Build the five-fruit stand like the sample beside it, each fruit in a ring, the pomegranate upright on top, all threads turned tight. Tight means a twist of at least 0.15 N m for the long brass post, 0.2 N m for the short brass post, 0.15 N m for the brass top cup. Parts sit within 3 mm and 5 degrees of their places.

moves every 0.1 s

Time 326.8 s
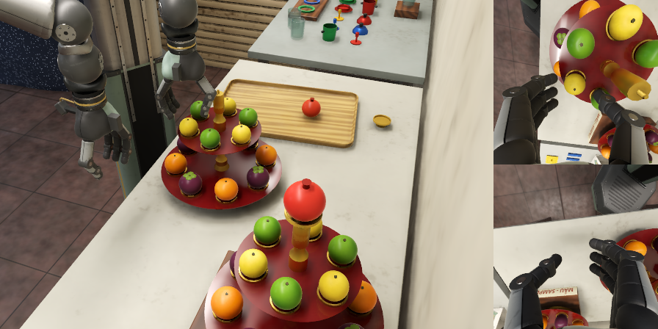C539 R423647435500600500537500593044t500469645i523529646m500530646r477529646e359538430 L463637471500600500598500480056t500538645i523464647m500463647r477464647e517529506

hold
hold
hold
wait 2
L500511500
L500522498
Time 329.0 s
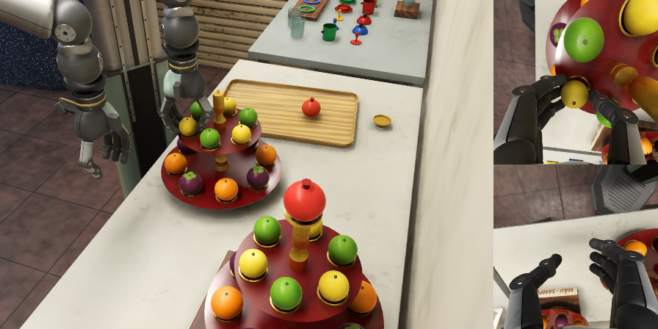C539 R423647435500600500537500593044t500469645i523529646m500530646r477529646e359538430 L462647471499600500598501479038t500527645i523477646m500471647r477477646e516536505

L500495501t500493499m500509499
L501494502
L501494502
hold
hold
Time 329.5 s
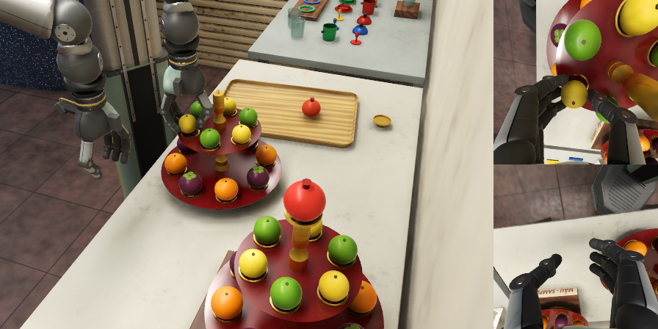C539 R423647435500600500537500593044t500469645i523529646m500530646r477529646e359538430 L462645471499600500598501479037t500526645i523480646m500472647r477480646e517535505

hold
L501499502
L503500502
hold
L501501501
L500502501
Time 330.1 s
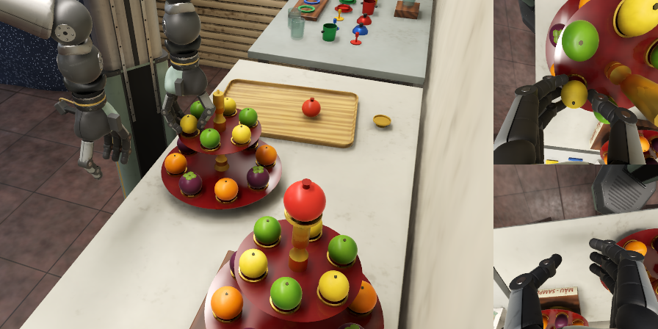C539 R423647435500600500537500593044t500469645i523529646m500530646r477529646e359538430 L463645471499600500598501479036t500526645i523480646m500472647r477480646e517535506

L500503502
L500502502
L500501501t500496499m500506499
Lt500499500m500502500
L500500502t500501500i500499500m500499500r500499500
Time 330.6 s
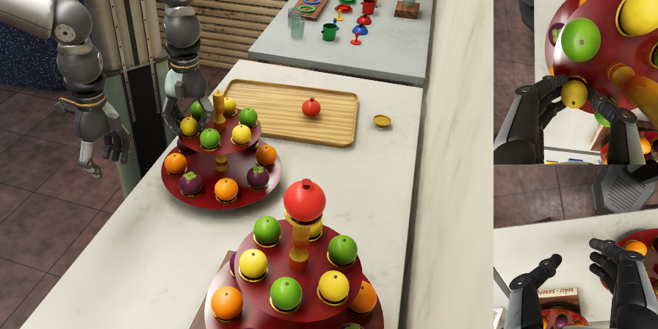C539 R423647435500600500537500593044t500469645i523529646m500530646r477529646e359538430 L463647471499600500598501479037t500526645i523480646m500471648r477480646e517536505

hold
Lt500501500i500498500m500499500r500498500
Lt500501500i500498500m500499500r500498500
Lt500503500i500496500m500497500r500496500
Lt500507499i500491500m500494499r500491500
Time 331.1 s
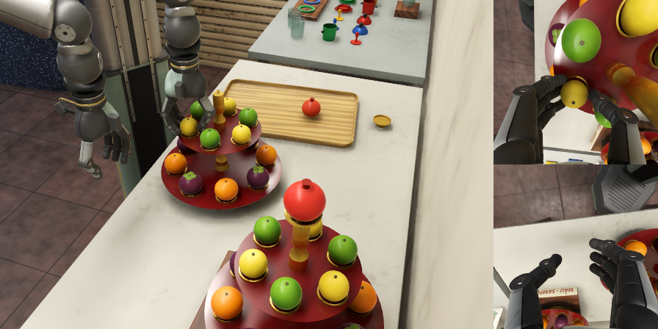C539 R423647435500600500537500593044t500469645i523529646m500530646r477529646e359538430 L463647471499600500598501479043t500529646i523477646m500468648r477477646e517536505

L501499501t500509499i500488500m500492499r500488500
Lm500495499
Lt500504500m500498500
Lm500502500r500497500
Lm500503500
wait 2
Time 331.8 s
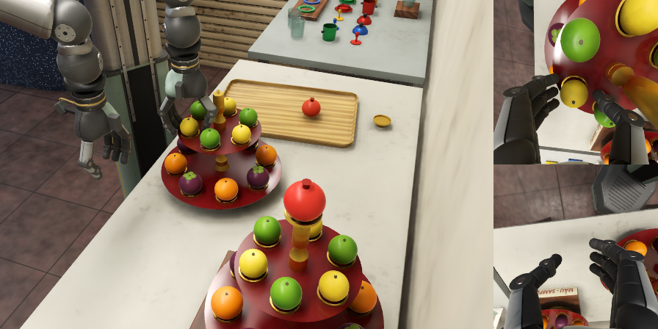C539 R423647435500600500537500593044t500469645i523529646m500530646r477529646e359538430 L463647471499600500598501479054t500536645i523466646m500465647r477466646e517536505

L500484502
L500468502500499500500
L502456503500497500500e504470507
L506451506500495499500t500502500i500498500m500499500r500498500
L513449509500493500500t500505500i500494500m500495500r500494500
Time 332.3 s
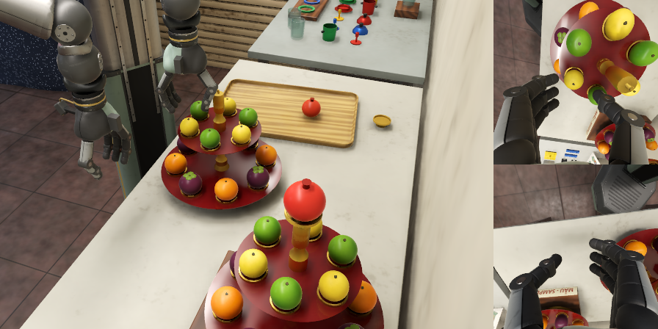C539 R423647435500600500537500593044t500469645i523529646m500530646r477529646e359538430 L464633471499600499598500482054t500536645i523466646m500465647r477466646e520524509

L521455513500491500500t500507500i500493500m500493500r500492500
L533468518500490500500i500494500r500494500
L541481523501489500500
L545496525501489500500e535497532
L547507525500488500500e533502533
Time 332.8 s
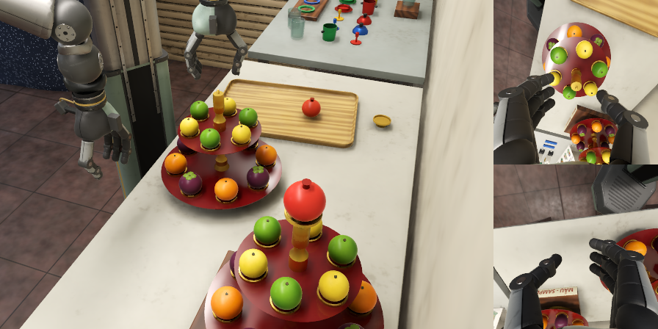C539 R423647435500600500537500593044t500469645i523529646m500530646r477529646e359538430 L482615481500600499600500502067t500543645i523459646m500459647r477459646e536516524

L546514525500487500500
L544518524500486500500
L543521524500486500500
L544523524500486499500
L544525523500485499500e521517532
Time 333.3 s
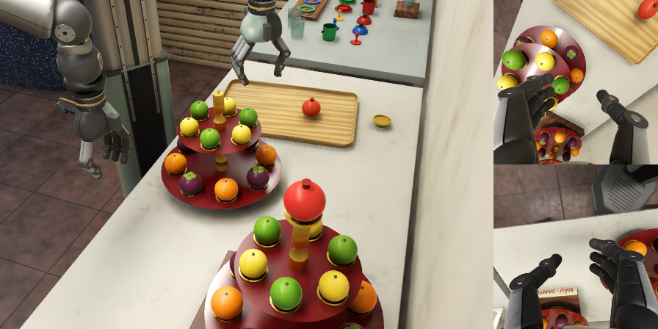C539 R423647435500600500537500593044t500469645i523529646m500530646r477529646e358538430 L507626494500600499596500528067t500543645i523458646m500459647r477459646e553523543

L542525522500485500500e518516532
L542526523500485500500e516516533
L540526522500485500500
L541527522500485500500
L541527521499485500500
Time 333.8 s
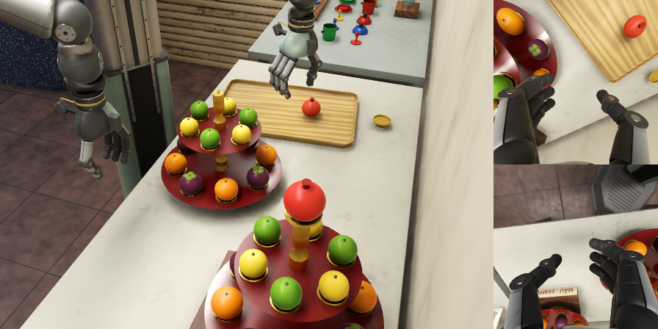C539 R423647435500600500537500593044t500469645i523529646m500530646r477529646e358538430 L530640505500600500584500554067t500543645i523458646m500459647r477459646e561533562

L540527522500485499500
L539526521500486500500
L540527521500486500500
Re502499499 L541527522500485500500e503520526
L540526522499486499500e502518521
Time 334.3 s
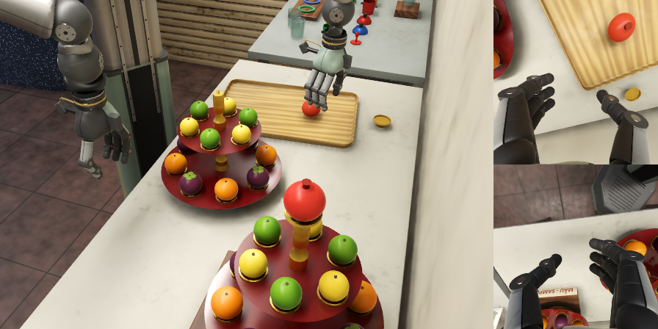C539 R423646435500600500537500593044t500469645i523529646m500530646r477529646e359538430 L552656517500600500566500575067t500543645i523458646m500458647r477459646e564543578

L540526522499487499500
L542525522500487500500
L542524521500487500500
L541525522500488500500e498516509
L542525522500489500500
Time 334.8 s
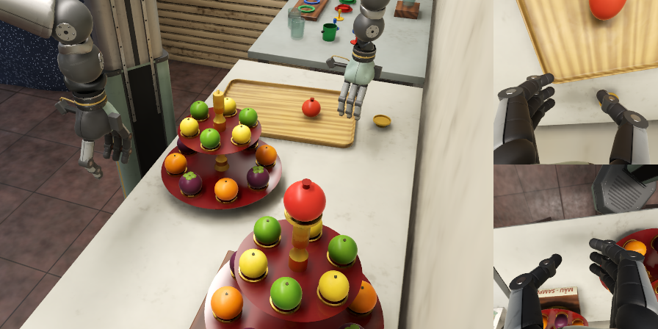C539 R423646435500600500537500593044t500469645i523529646m500530646r477529646e358539430 L575670529500600500546500589067t500543645i523458646m500458647r477459646e564550586

L542523523500490499500
L541521521499491499500
L535516519499493499500
L525510514500496499500
L516506509
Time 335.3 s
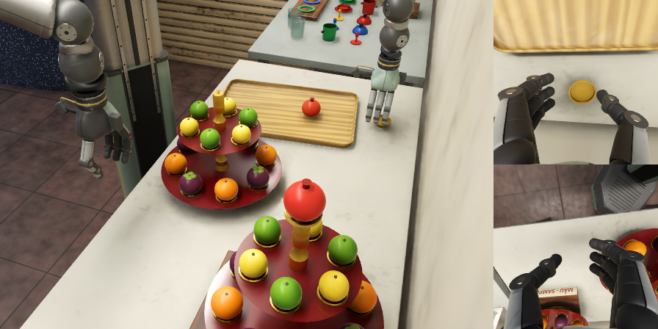C539 R423647435500600500537500593044t500469645i523529646m500530646r477529646e359538430 L594680539500600500533500594067t500543645i523458646m500458647r477459646e563557585

L509503505
L506502504
L505501503
L503500503
hold
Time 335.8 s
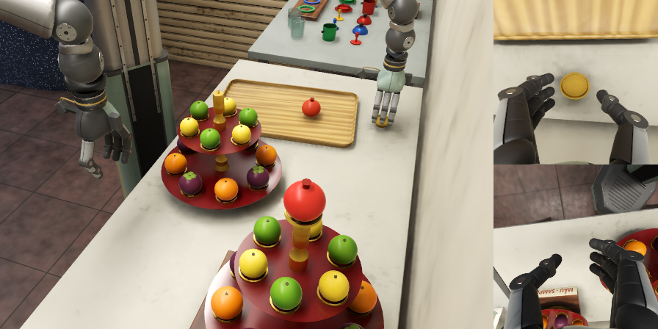C539 R423647435500600500537500593044t500469645i523529646m500530646r477529646e359538430 L599682542501600500533500595067t500543645i523458646m500458647r477459646e563558584

L499499501
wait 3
L498498500
hold
L498498500
hold
L499499500
hold
